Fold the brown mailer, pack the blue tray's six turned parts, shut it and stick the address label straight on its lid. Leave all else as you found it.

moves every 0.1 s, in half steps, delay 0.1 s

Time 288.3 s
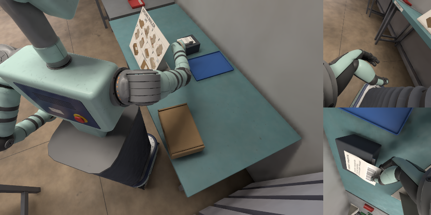C560 R530677486510500599500600500000t513536604i518544605m503544605e522639371 L370713377588545513535455418050t513492605i517430605m503429605e342637296

R513442499
R513440501
R518432497
R520424492
R521420489e528480490
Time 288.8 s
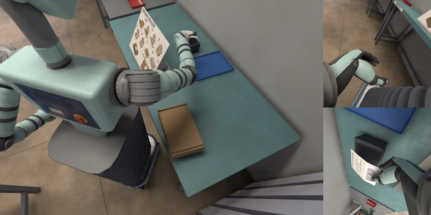C560 R534661485510500599500600500000t513536604i518544605m503544605e529633369 L370713377588545513535455418050t513492605i517430605m503429605e342637296

R521424489e525480492
R512450493
hold
hold
hold
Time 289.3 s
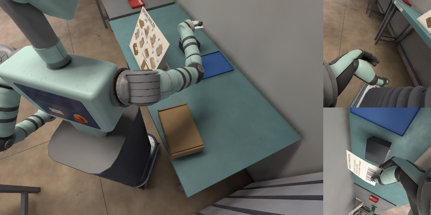C560 R537649484510500599500600500000t513536604i518544605m503544605e533631369 L370713377588545513535455418050t513492605i517430605m503429605e342637296

hold
hold
Rt501514494
hold
hold
